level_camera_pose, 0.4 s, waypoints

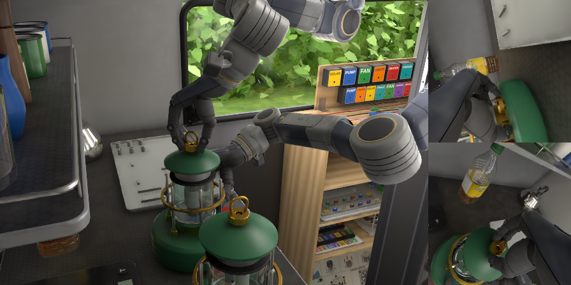R -40 274 630, 0 100 1, -89 0 45, 21, tips 17 30 124, 24 66 125, 6 66 125, -10 44 56, -22 42 51. L -24 440 697, -23 56 -79, 96 3 -26, 36, tips 11 -11 123, 13 -80 125, 6 -43 73, -9 -41 65, -21 -39 58. Base. Camera 503, 0 40 92, 100 0 0
R490569407500600501411500545021t500500500i500500500m500500500r500500500l500500500 L494610424477556421596503474036t500500500i500500500m500500500r500500500l500500500 B500500500

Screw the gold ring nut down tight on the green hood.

R490569408500600501403501476024t499499500i499501500m500501500l501499501 L494613424478557421596500473038t504500501i502497500
